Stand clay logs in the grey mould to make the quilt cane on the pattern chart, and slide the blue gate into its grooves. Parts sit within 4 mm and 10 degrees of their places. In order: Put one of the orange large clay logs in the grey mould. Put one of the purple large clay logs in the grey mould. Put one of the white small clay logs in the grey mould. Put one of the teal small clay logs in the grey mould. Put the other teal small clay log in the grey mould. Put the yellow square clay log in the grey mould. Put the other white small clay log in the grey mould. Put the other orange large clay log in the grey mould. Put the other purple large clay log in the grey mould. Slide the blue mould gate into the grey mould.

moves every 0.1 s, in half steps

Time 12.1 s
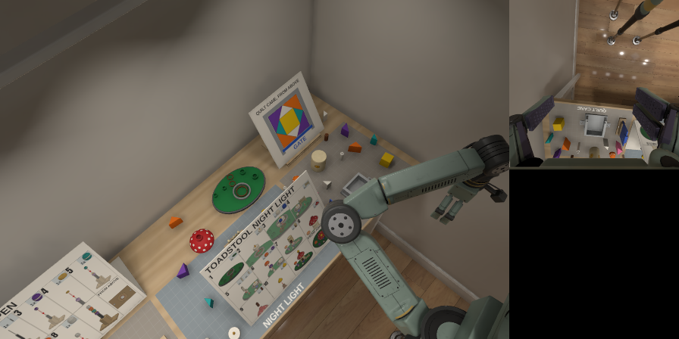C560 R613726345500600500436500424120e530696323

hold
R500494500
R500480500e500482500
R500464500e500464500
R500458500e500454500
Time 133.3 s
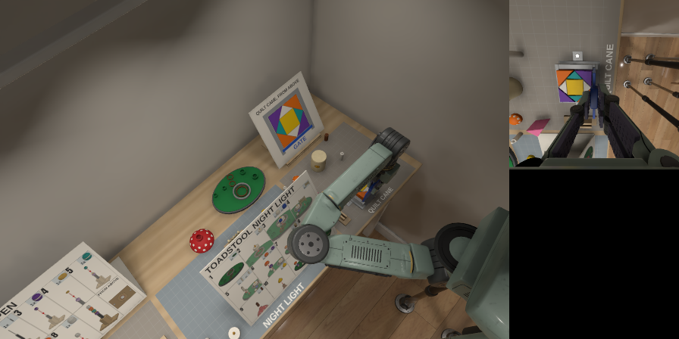C560 R572755375499600499569500428012e509706312

R500500500
hold
hold
hold
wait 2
R499500502
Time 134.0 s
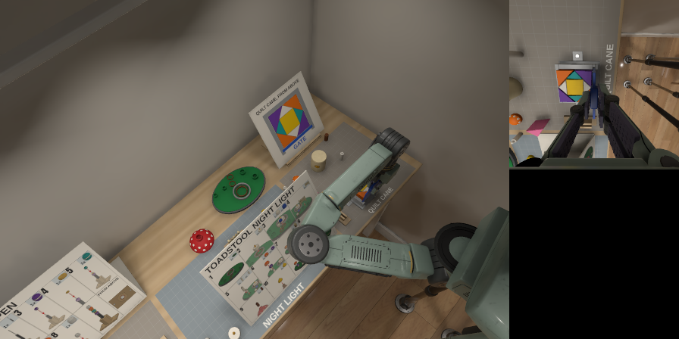C560 R572755375500600500569500428011e509706312

R499502502
R499502502
hold
R503500499
hold
R502500496
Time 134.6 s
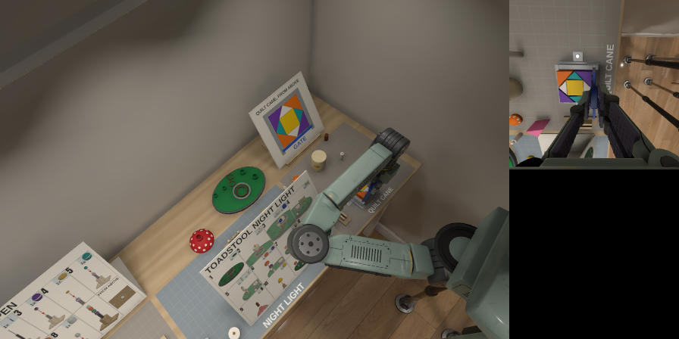C560 R572755376499600500569500428011e509706312

hold
R499500497
hold
R496500498
hold
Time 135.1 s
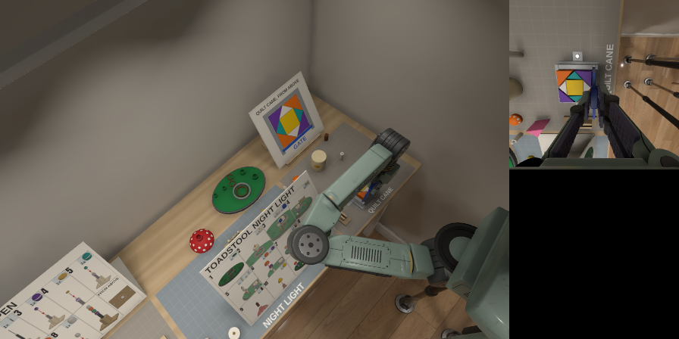C560 R572755375500600500569500427011e509706311

R497502501500500500500
R500502500
hold
R500502500
hold
hold
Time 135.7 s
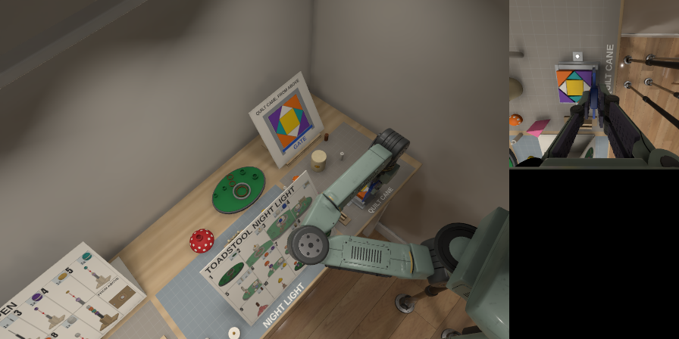C560 R572755376500600500569500427011e509706311

R500504500
R500508500
R498512499
R498512499
R500512500
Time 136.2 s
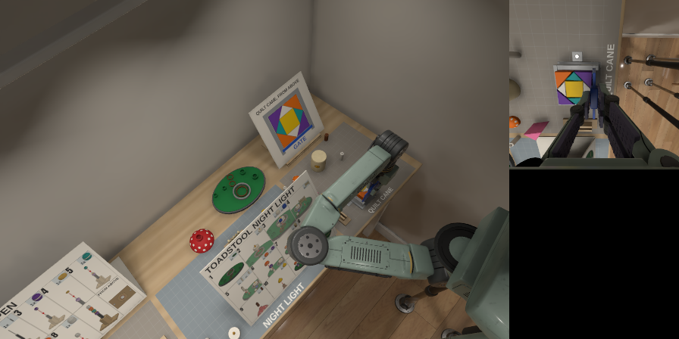C560 R572757376500600500569500427011e509707311

R500512500
R500512500
R501512498
R501512498
R500512500
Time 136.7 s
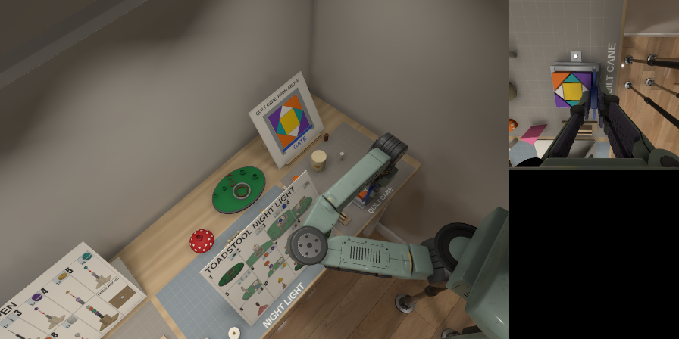C560 R572761376500600501569501427011e509708311

R500512500
hold
R500500500
hold
hold
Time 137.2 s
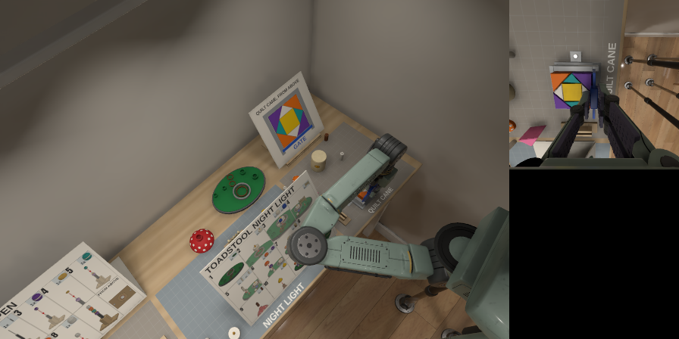C560 R572761376500600500569500427011e509709311

hold
hold
hold
R500500500500500500529
hold
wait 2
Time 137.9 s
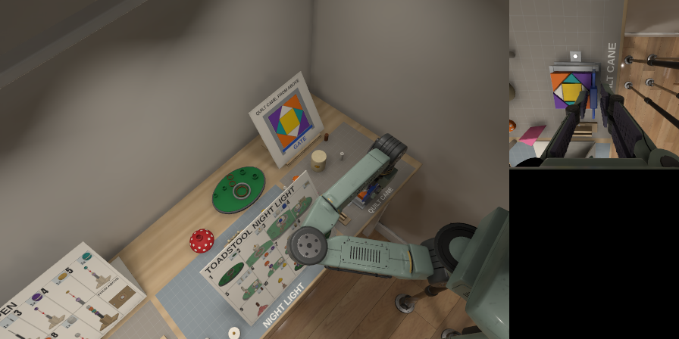C560 R572761376500600500569500427026e509709311

hold
hold
hold
hold
R500496500
R500488500
